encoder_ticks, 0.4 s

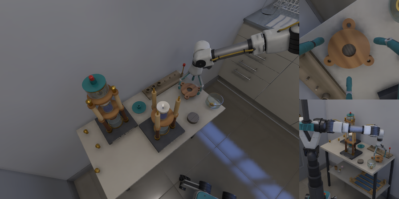R joints 64 83 -92 92 85 -61 -79, 419 -626 67, 0 1 -100, 1 100 1, 129, tips 0 -71 199, 61 35 200, -62 36 200. Torso joints 422. Base. Camera 395 33 835, 26 -50 -83, -92 -40 -4
2771,2993,1002,3097,3017,1352,1146,129,0,-71,199,61,35,200,-62,36,200,422,0,0,2048

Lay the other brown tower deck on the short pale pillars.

2765,2986,997,3089,3011,1363,1148,130,0,-72,200,61,35,200,-61,35,200,423,0,0,2048
